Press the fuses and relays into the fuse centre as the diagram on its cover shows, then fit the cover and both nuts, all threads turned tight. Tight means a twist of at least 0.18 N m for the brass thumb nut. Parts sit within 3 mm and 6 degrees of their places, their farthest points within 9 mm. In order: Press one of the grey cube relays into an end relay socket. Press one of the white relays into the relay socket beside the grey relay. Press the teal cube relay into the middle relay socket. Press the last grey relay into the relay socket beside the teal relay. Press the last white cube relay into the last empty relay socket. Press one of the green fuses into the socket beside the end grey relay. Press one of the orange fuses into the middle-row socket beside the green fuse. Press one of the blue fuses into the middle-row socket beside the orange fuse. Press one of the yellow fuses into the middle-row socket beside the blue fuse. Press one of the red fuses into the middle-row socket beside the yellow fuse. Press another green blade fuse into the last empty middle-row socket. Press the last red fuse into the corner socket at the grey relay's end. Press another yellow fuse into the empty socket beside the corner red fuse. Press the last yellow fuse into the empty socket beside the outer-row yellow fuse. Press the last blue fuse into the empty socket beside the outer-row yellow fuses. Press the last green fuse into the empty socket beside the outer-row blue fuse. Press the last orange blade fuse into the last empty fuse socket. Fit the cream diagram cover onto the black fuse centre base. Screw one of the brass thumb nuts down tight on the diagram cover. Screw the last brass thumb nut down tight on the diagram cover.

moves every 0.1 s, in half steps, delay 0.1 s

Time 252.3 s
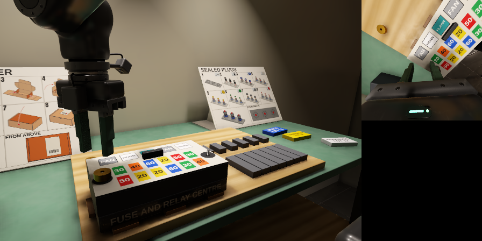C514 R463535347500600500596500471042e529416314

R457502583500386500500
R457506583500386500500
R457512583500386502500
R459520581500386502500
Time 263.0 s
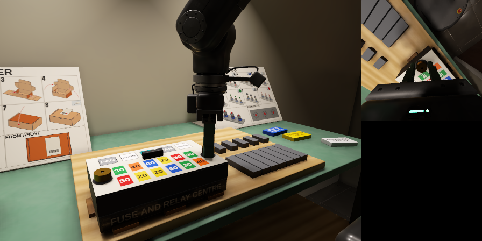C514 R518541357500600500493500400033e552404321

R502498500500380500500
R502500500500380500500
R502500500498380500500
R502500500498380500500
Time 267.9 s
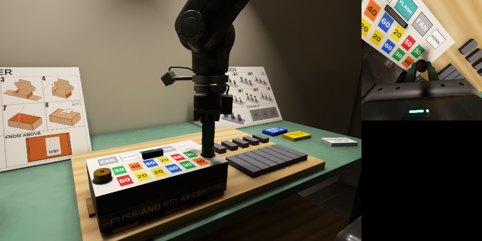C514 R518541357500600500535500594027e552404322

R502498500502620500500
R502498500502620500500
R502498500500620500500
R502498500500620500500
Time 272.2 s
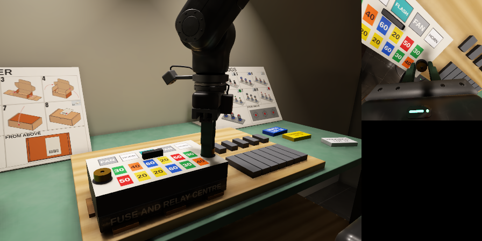C514 R518541357500600500519500598033e553404321

R502500500500380500500
R502500500500380500500
R502498500500380500500
R502498500500380500500
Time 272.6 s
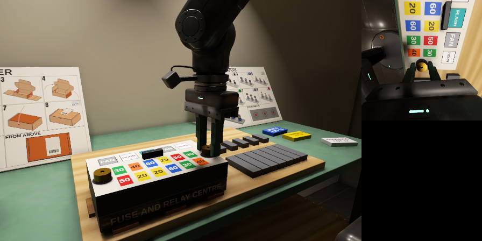C514 R518541357500600500435500576033e552404321

R500498498500380500500
R500500498500382500500
R502500500500382502500
R502500500500380502500
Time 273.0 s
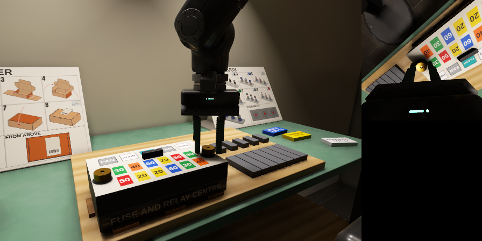C514 R518540357501600500400501498033e552404321

R502498500500380500500
R502498500500406500500
R502498500500454500500
hold
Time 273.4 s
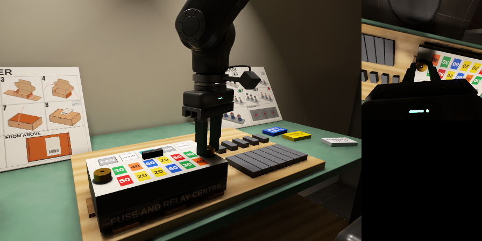C514 R518540357500600500434500425033e553404321

hold
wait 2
R502502500
hold
hold
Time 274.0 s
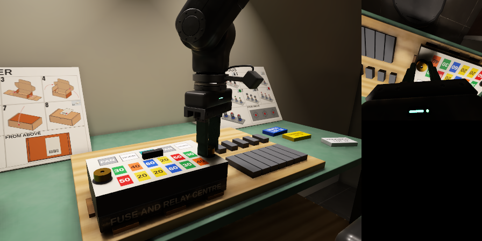C514 R518541357500600500438500422033e552404321

hold
R502500500500500500467
hold
hold
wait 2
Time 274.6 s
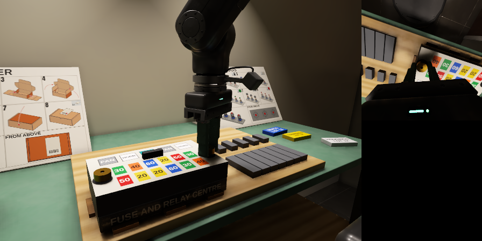C514 R518541357500600500438500422027e552404321

hold
R500498500500526500500
R500498500500574500500
R500498500500608502500
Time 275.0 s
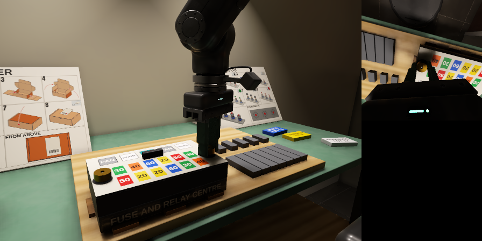C514 R518541357500600500427500432027e552404321

R500498500500618502500
R502498500500620500500
R502498500500620500500
R502498500500620500500
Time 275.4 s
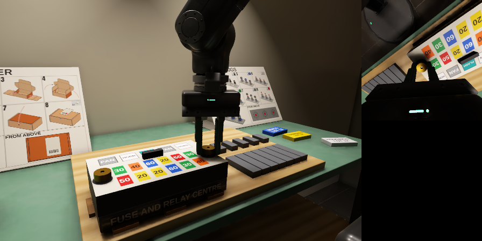C514 R518541357500600500401500513027e552404322

R502498500502620500500
R502498500502620500500
R502498500500620500500
R502498500500620500500
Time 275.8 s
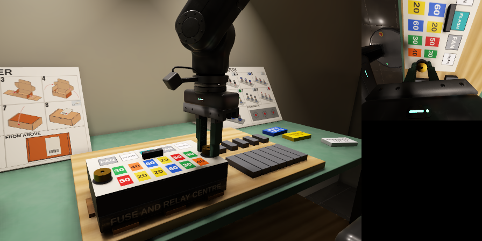C514 R518541357500600500448500586027e552404321

R502498500500620500500
R502498500500620500500
R502498500500620500500
R502498500500620500500
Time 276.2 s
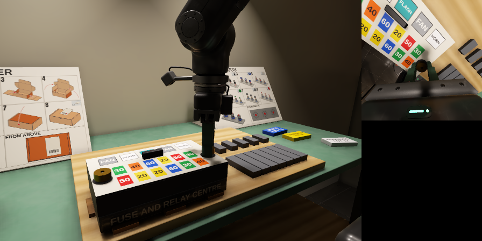C514 R518541357500600500535500594027e552404322

R502498498500620500500
R502498498500620500500
R502498498500620500500
R502498500500620500500
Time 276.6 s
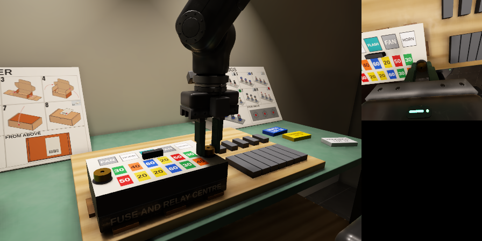C514 R518541357500600500595500532027e552404322

R502498500500620500500
R502498500500620500500
R502498500500620500500
R500498500500620500500
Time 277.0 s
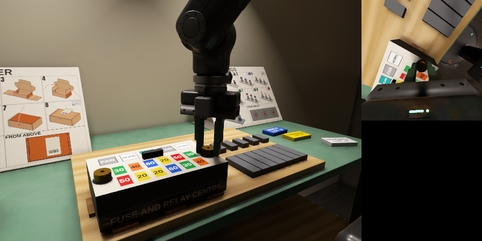C514 R518541357500600500584500446027e552404322

R500496500500620500500
R500496500500620500500
R500496500500620500500
R502496498500594500500
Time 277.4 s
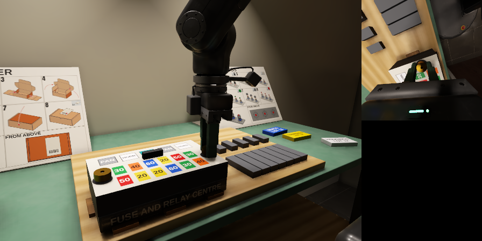C514 R518541357500600500510500400027e552404322

R502496498500546500500
R502496498500512500500
hold
hold
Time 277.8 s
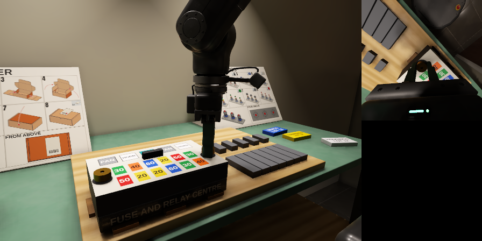C514 R518541357500600500478500402027e552404321

hold
R500496500500500500510
R500496500500500500506
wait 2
R502498500500492500500
R504500500500450500500
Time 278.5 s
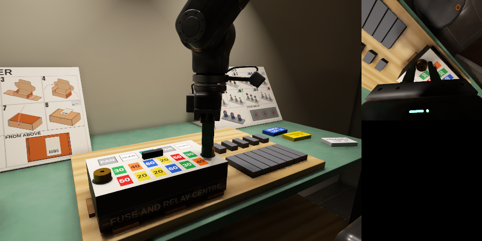C514 R518541357500600500479500402033e552404321

R502500500500406500500
R502500500500384500500
R502500500500380500500
R502500498500380500500
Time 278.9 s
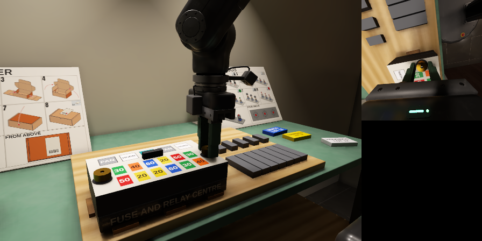C514 R518541357500600500546500411033e552404321

R502498498500380500500
R502498500500380500500
R502498500500380500500
R502500500500380500500
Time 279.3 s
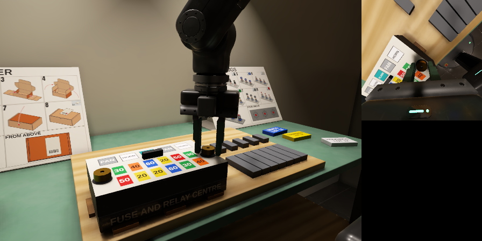C514 R518541357500600500598500481033e552404321

R502500500500380500500
R502500500500380500500
R502498500500380500500
R502498500500382500500
